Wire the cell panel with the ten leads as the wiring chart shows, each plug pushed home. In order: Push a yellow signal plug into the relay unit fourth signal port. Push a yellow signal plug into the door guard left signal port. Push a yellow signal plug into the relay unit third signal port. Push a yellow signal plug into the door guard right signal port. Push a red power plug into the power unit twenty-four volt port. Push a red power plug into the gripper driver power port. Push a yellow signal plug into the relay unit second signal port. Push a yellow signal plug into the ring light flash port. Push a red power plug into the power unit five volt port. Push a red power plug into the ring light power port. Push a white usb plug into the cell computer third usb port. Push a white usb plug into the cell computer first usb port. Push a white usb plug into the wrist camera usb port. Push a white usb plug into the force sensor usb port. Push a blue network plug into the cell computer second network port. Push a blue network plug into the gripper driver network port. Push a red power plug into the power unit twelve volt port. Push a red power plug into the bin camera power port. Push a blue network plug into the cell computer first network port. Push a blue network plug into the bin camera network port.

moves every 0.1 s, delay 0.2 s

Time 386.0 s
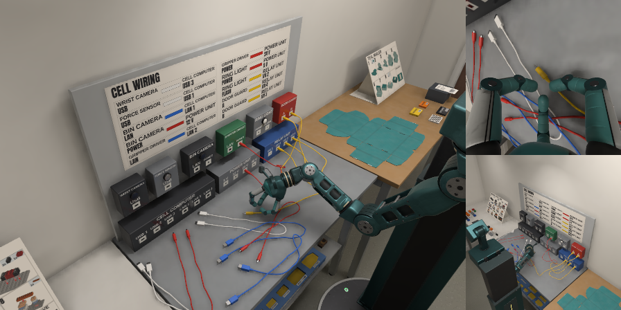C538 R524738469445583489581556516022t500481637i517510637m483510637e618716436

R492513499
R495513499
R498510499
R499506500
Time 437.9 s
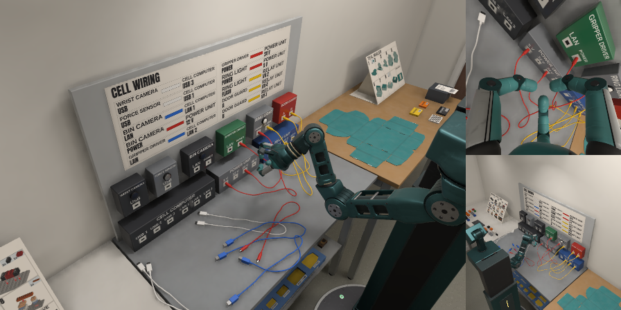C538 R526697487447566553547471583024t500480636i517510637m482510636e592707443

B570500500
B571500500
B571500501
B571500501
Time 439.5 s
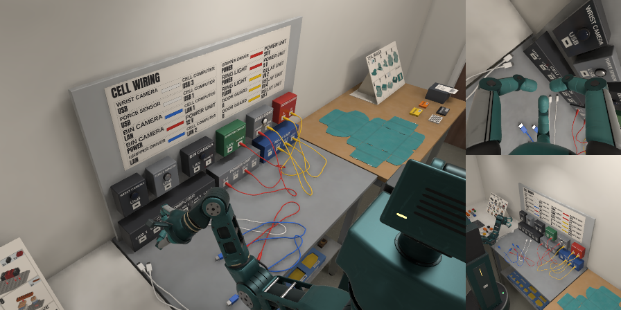C538 R449697409447566553547471583024t500480636i517510637m482510636e516707366

B509500500
hold
hold
hold
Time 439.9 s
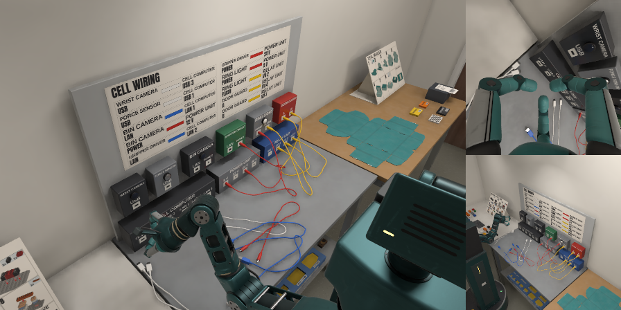C538 R444697403447566553547471583024t500480636i517510637m482510636e510707360

hold
hold
hold
R500504500e500505500
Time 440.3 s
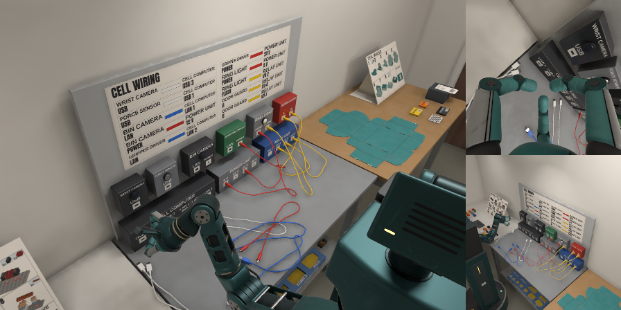C538 R444697404447566553547471583024t500480636i517510637m482510636e510707360

R500512500e500512500
R500520500e501519499
R500523500e501522499
R500522500e500522500
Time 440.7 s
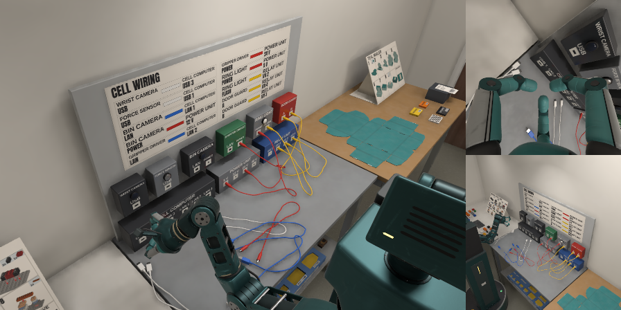C538 R444699404447566553547471583024t500480636i517510637m482510636e510710360

R500517500e499519502
R500508500e499510502
hold
hold
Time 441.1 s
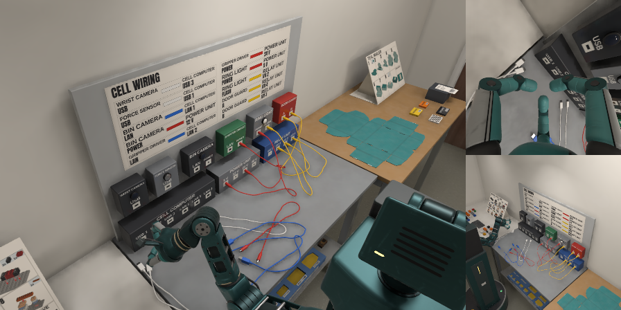C538 R444709404447566553547471583024t500480636i517510637m482510636e511719360

hold
hold
R497506499500499500500
R494512498499497499500t500499500i501501500m499501500
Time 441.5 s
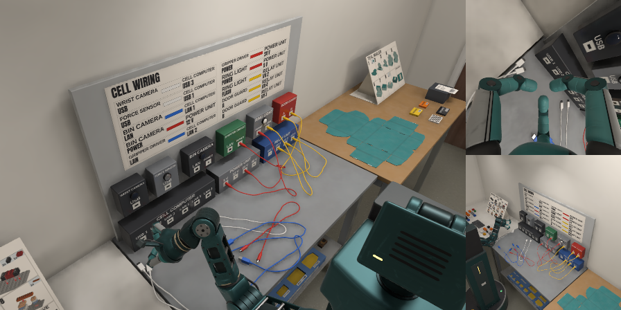C538 R444709404447566553547471583024t500480636i517510637m482510636e510719360

R490520497497494496500
R485528496496490493500t500498500i502501500
R481536497496487491500
R479540499495485489500
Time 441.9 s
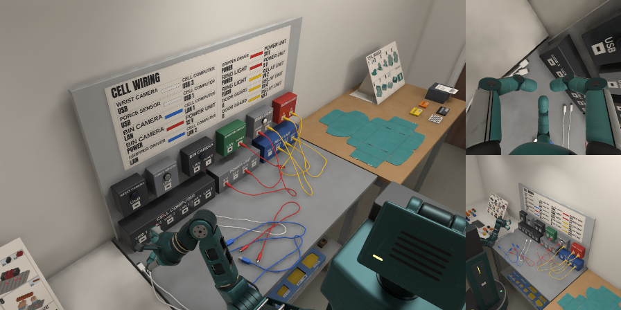C538 R441714403446568549542471586025t500479636i518510637m482511637e510720360

R481536502495486488500
R485529505496489488500m499500500
R491520504497493491500
R496512502499497495500
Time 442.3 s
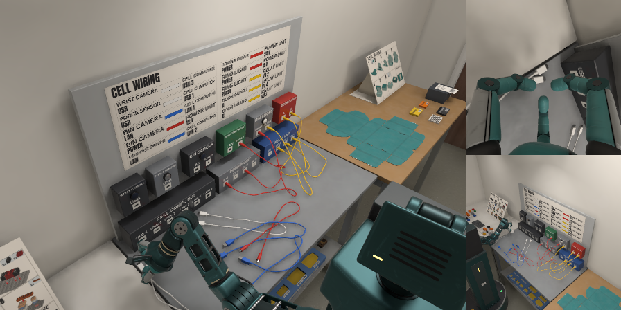C538 R433731402450580533519473594027t500478636i519511637m481511637e506715361

R499505501
hold
R500500500
hold
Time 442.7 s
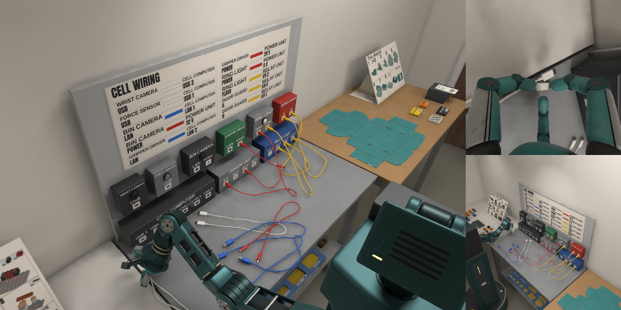C538 R430737403455585529510473596028t500478636i519511637m481511637e503709362

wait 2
R496501504
R491503508500501500500
R485505513500502500500
R480508516500502500500
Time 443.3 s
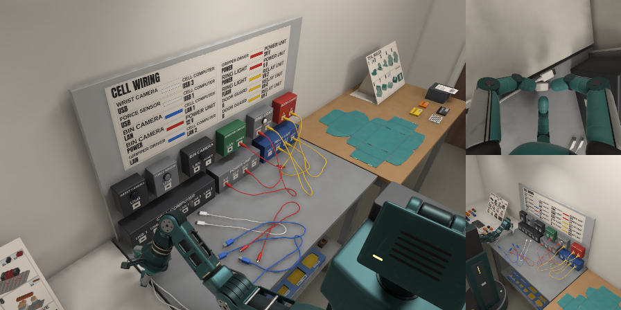C538 R430738403455585529511473596028t500478636i519511637m481511637e503708363

R482509514500502500500
R487509510
R491510507
R495511504
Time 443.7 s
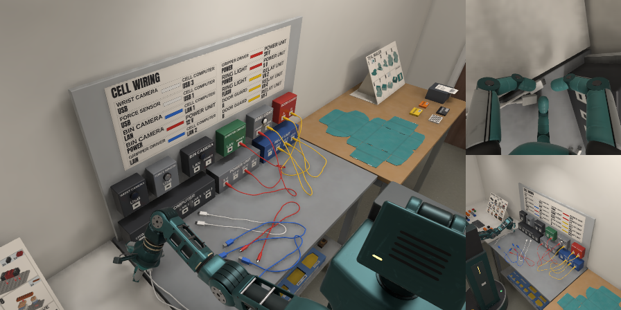C538 R422741409457585530513474596028t500478636i519511637m481511637e498697366

R498509501
R500505500
R503504497
R506504494
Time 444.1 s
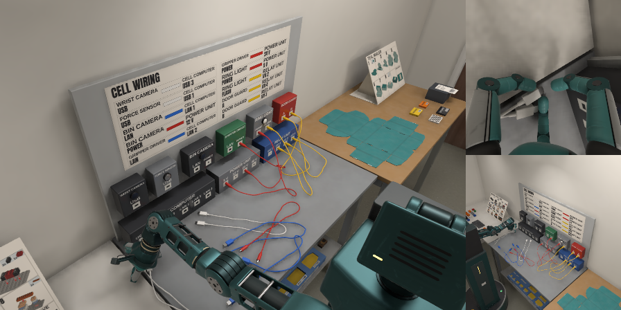C538 R420745411456585530514473595028t500478636i519511637m481511636e497690367

R507504492
R508504491t500499501
R508504490
R508504491t500498501
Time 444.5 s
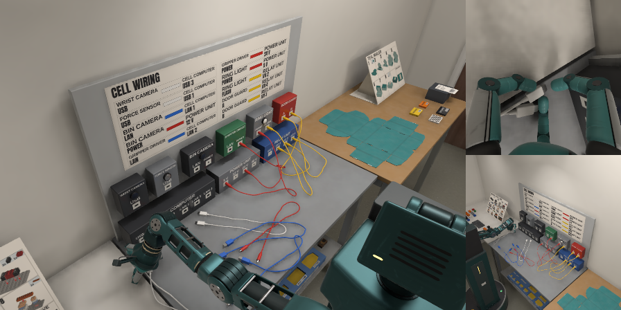C538 R421745410456585530514473595027t500479636i519511637m481511636e498697366

R508504491
R507504492
R505504494
Rt500498501m499501501
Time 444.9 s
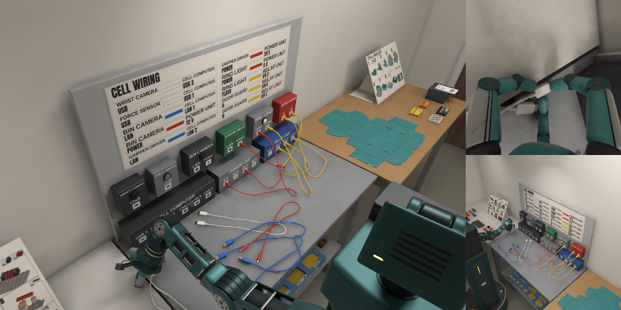C538 R424745406456585530514473595027t500478636i519511637m481511636e501705363

hold
hold
R501504498500501500500
R501504498500503500500
R501504497500503500500
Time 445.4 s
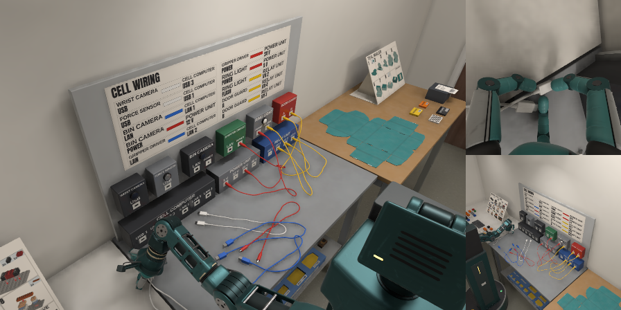C538 R425745405456585530514473595027t500478636i519511637m481511636e501707362

R501504497500503499500
R501504497499503499500m498501501
R501504497499503500500t500497502
R501504498500503500500
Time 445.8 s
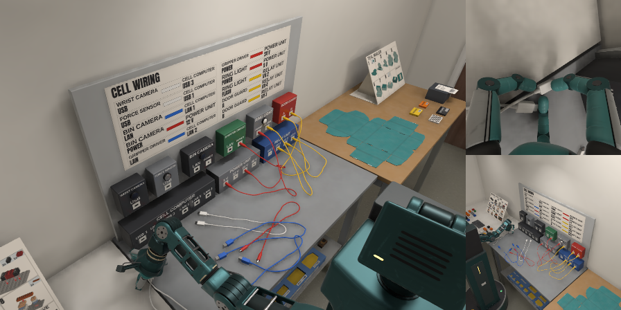C538 R426745405457585532517473595027t500478636i519511637m481511636e502708362

R501504498500503500500
R501504498500503500500t500498501
R501504497500503500500
R501504497500504499500
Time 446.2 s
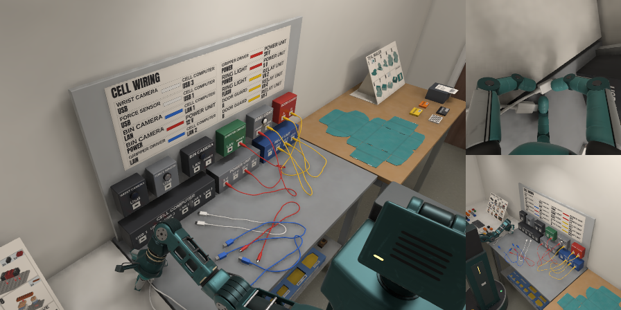C538 R426745404458585533521474594028t500478637i519511637m481511637e502710361

R501504497500503499500
R501504497500503500500
R501504497500503500500
R500504497500503500500
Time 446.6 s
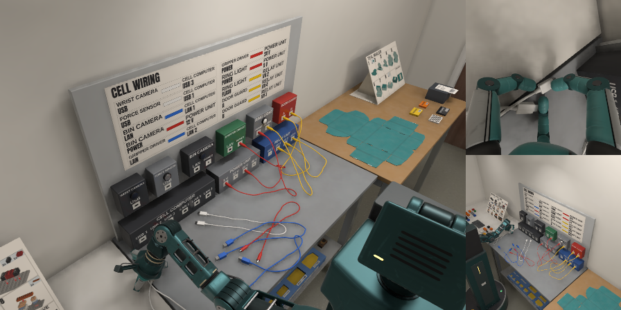C538 R426745404460585535526473593028t500478637i519511637m480511637e502711360

R500504497500503500500
R500504497500503500500m499500500
R501504497499503499500
hold
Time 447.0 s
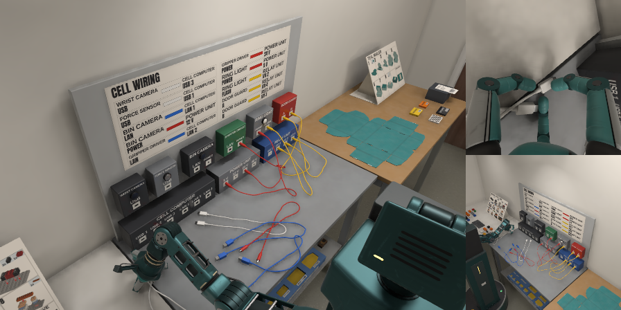C538 R426745404461584537530473592028t500477637i519511637m480511637e502712359

R500505499
hold
Rt500505500i496497500m504498500
hold
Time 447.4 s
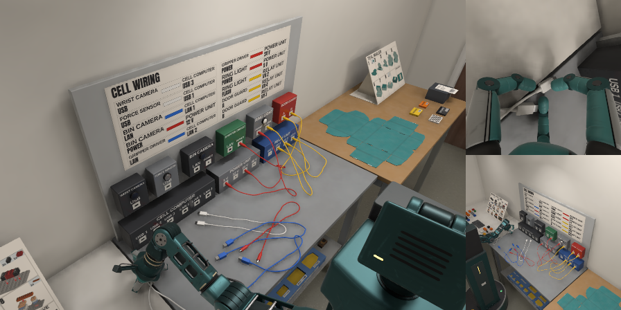C538 R426745403463585537532474591028t500478636i519511637m480511636e502712358

Rt500505500i496497500
Rt500504500i495497500m504498500
Rt500503500m504498500
Rt500504500i495497500
